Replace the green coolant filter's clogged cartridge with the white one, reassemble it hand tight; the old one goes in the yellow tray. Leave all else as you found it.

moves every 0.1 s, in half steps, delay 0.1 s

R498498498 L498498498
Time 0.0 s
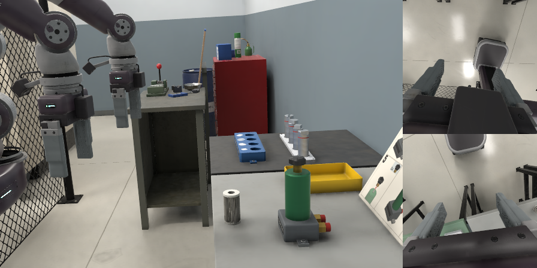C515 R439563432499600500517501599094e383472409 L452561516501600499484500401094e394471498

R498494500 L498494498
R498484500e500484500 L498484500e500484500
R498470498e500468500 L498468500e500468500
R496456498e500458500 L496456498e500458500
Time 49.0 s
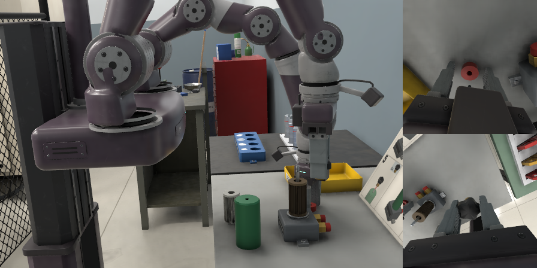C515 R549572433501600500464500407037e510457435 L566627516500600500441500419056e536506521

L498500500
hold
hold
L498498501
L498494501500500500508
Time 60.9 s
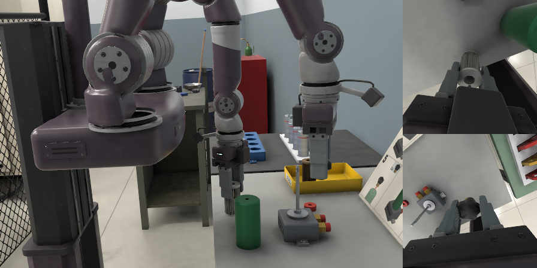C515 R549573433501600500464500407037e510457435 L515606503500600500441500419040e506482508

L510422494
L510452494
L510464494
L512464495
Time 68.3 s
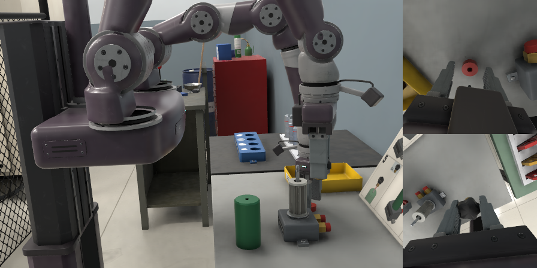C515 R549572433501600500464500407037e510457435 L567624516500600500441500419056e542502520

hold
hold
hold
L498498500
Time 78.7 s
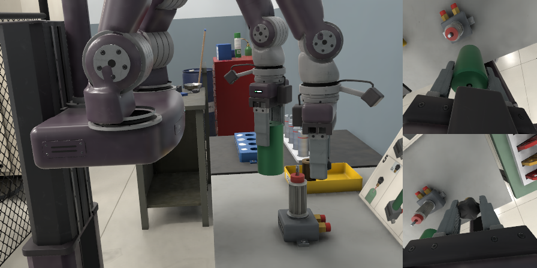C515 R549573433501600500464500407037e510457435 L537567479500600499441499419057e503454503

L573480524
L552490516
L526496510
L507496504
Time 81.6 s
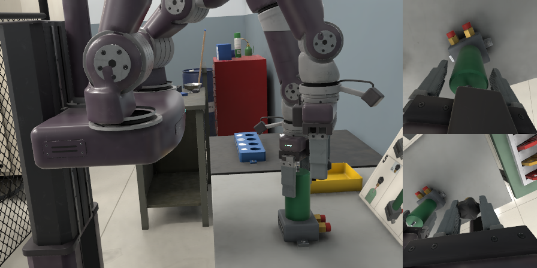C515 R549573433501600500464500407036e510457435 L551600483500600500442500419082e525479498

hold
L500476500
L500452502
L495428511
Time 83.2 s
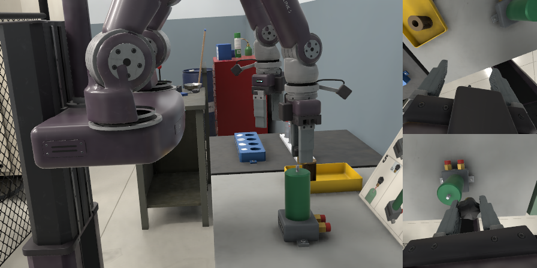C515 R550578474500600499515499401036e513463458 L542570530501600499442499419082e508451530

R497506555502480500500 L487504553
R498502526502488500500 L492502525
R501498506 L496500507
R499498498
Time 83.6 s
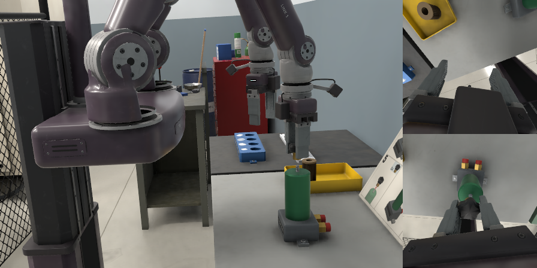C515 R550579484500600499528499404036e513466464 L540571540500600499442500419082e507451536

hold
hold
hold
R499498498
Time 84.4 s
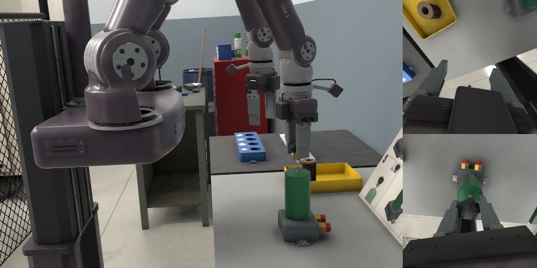C515 R550579483500600500527500404036e513466464 L539571540500600500442500419082e507451536

hold
R497504497
R497514495
R497520495
R499520498
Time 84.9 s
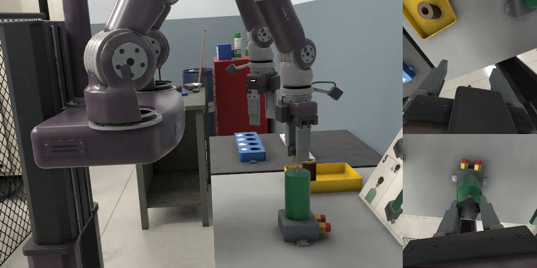C515 R550582483500600500527500404036e514467464 L540571540500600500442500419082e508451536

R498518500
R498516500
R499512498
hold
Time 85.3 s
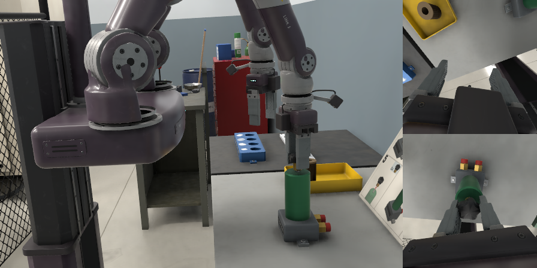C515 R550586483500600500527500404037e516470465 L540571540500600500442500419082e508451536

R499504498
hold
hold
R499504498500534498500
R497504497500572498500
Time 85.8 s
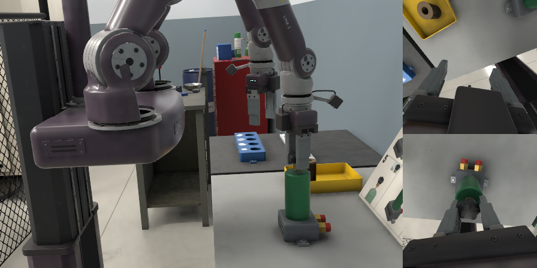C515 R550586483500600500524500403036e516470465 L539571540500600500442500419082e508452536

R497504497500598500500
R497504497500614500500
R497504497500620500500
R497504497502620500500
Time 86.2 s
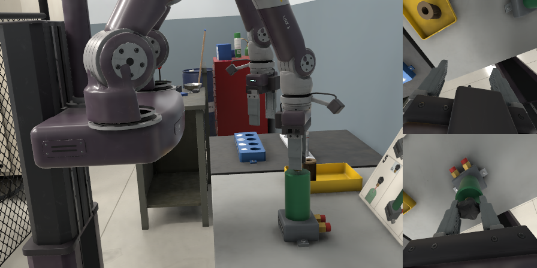C515 R550586483500600499451500413037e516470465 L540571540500600500442500419082e508452536

R497504497502620500500
R497504497502620500500
R497504497502622500500
R497504497502622500500
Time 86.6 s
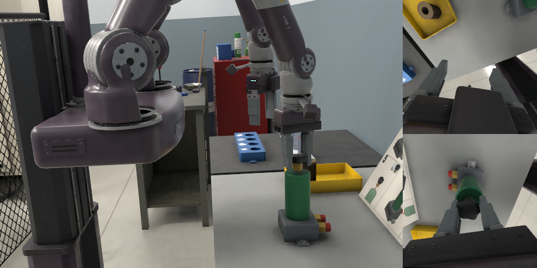C515 R550586483500600499401500483036e516470466 L540571540500600500442500419082e508452536

R497504497502620500500
R497504497502620500500
R497504497502622500500
R497504497502622500500
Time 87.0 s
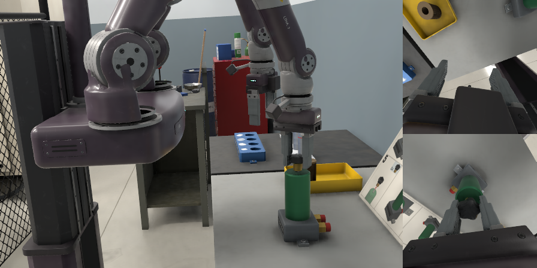C515 R550586484499600500425500566036e516470466 L540571540500600500442500419082e508451536

R497504497502622500500
R497504497502620500500
R497504497502620500500
R497504497502622499500
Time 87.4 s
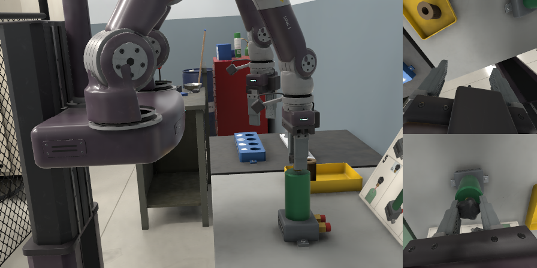C515 R550586483499600500505500600036e516470466 L540571540500600500442500419082e508451536

R497504497502622499500
R497504497502620500500
R497504497502620500500
R499504498502620499500
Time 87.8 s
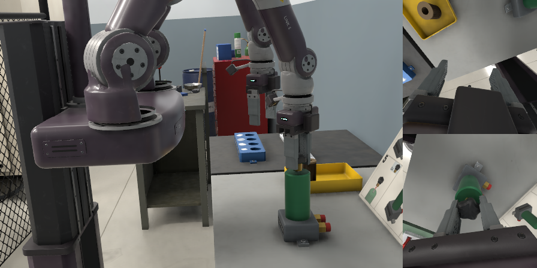C515 R550586483500600500581500558036e516470465 L540571540500600500442500419082e508451536

R499504498502622499500
R499504498502622499500
R499504498502622499500
R499504498502616499500
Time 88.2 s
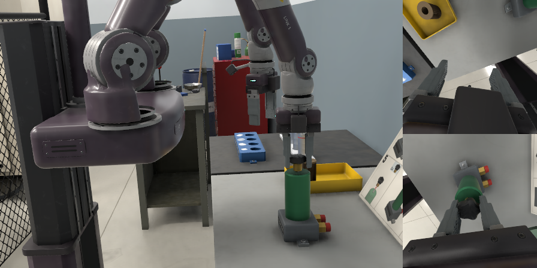C515 R550586483500600500596500473036e516470465 L539571540500600500442500419082e508451536

R499504498500594498500
R499504498500564498500
R499504498500534498500
hold
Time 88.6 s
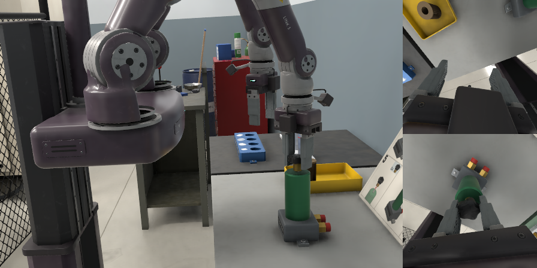C515 R550586483500600500564500423036e516470465 L539571540500600500442500419082e508452536

hold
hold
R499504498500500498517
hold
hold
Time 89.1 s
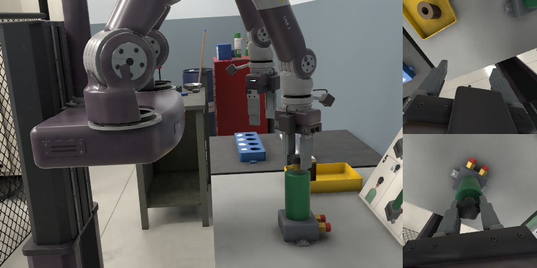C515 R550586483500600500562500421038e516470465 L540571540500600500442500419082e508452536

hold
R496496499500484500500 L496498499
R496498499500456500500
R498498500500426500500
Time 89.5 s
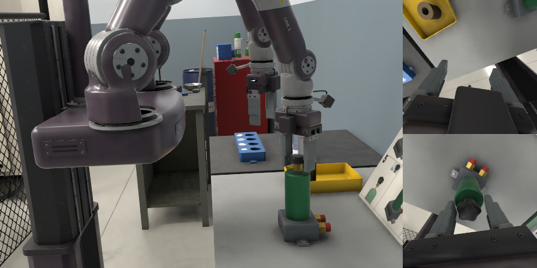C515 R550587483500600500565500424053e516471465 L540571540500600500442500419082e507451536

R500498500500402500500
R500498500500388498500
R498498500500384498500
R496498499500382500500
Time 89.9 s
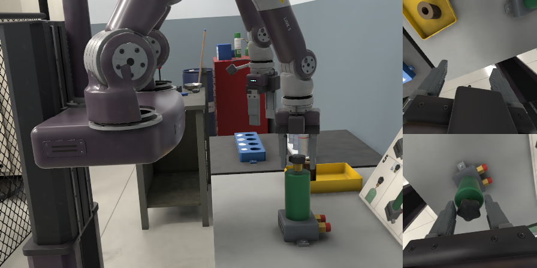C515 R550587483500600500598500482053e516471465 L540571540500600500442500419082e508451536

R496498499500384500500
R498498500500386500500
R498498500498384500500
R497498497498382500500
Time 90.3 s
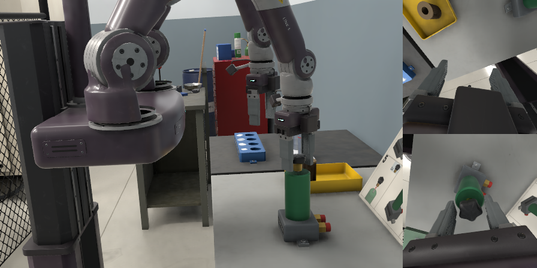C515 R550586483500600501577500564053e516471465 L540571540500600500442500419082e507451536

R497498497500382500500
R499498498500384500500
R498498500500384500500
R496498499500384500500
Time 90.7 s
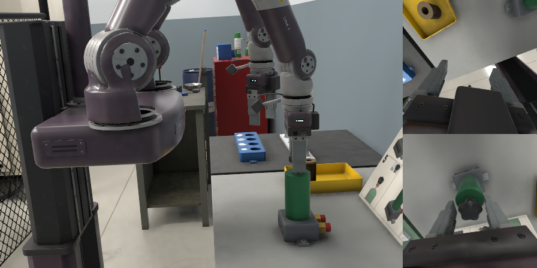C515 R550586483500600500500500600053e516471465 L540571540500600500442500419082e508451536

R499498498498384500500
R499498498498384500500
R498498500500384500500
R498498500500384500500
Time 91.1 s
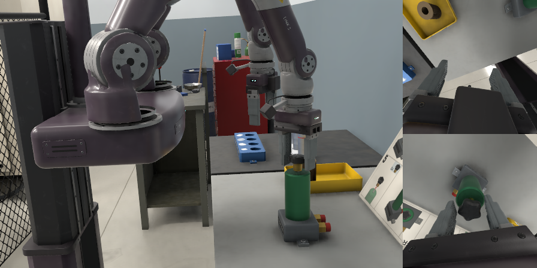C515 R550586483499600500423500564053e516471465 L540571540500600500442500419082e508451536

R499498498500384498500
R499500498500384498500
R499498498498384500500
R498498500498384500500
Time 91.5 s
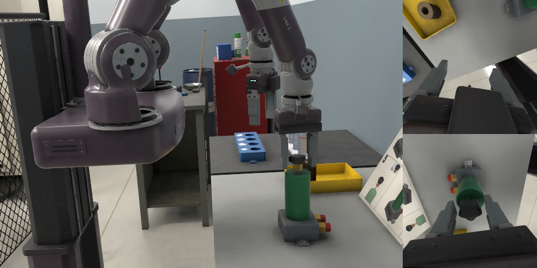C515 R550586483500600500402500482053e516471465 L540571540500600500442500419082e508451536

R498498500500384500500
R498498500500384500500
R498498500500384498500
R496498499500402498500
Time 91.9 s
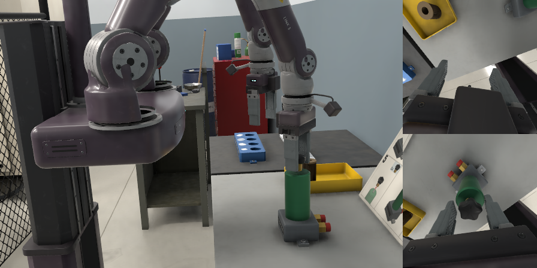C515 R550586483500600499450499413053e516471465 L540571540500600500442500419082e508451536

R496498499500434500500
R498498500500466500472
hold
hold
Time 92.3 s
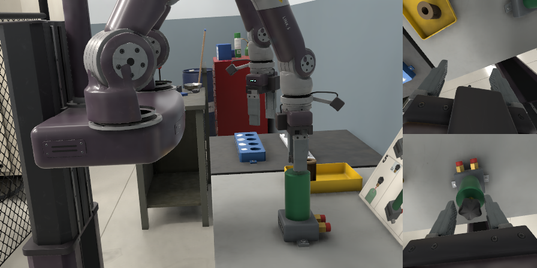C515 R550586484500600500501500400039e515471466 L540571540500600500442500419082e508451536

R499498498500500500500
R499498498500516500500
R499500498500546500500
R499500498500576500500
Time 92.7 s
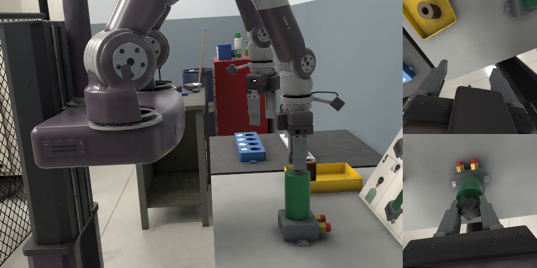C515 R550586484500600500497500400036e515471465 L540571540500600500442500419082e508451536

R499500498500598500500
R499500498500610500500
R499500498502616500500
R499500498502618500500
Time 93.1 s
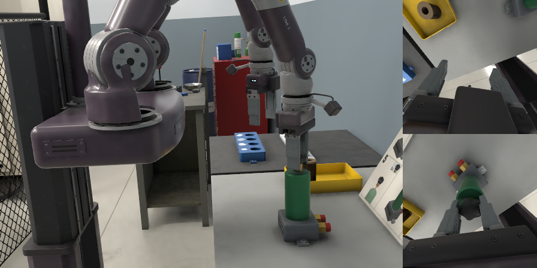C515 R550586483500600499435499424036e516471466 L540571540500600500442500419082e508451536

R499500496502616500500
R497500495502616500500
R497500495502616500500
R497500495502616500500
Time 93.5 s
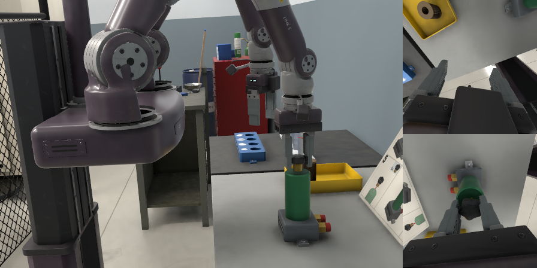C515 R550586483500600499400500502036e516471465 L540571540500600500442500419082e508451536

R497500495502618500500
R497500497502618499500
R497500497502616499500
R497500497502616500500
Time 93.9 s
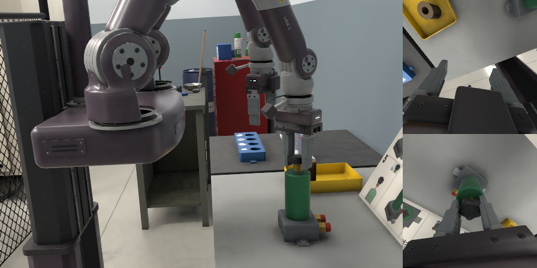C515 R550586483499600500437500578036e516471465 L540571540500600500442500419082e508451536

R497500497502616500500
R497500497502616500500
R497500497502616500500
R497500497502618499500
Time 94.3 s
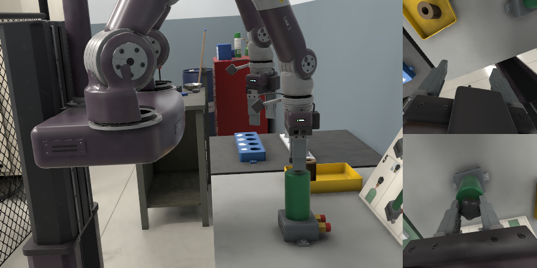C515 R550586483499600500519500598036e516471465 L540571540500600500442500419082e508451536

R496500499502616499500
R496500499502616499500
R496500499502616499500
R496500499502616499500
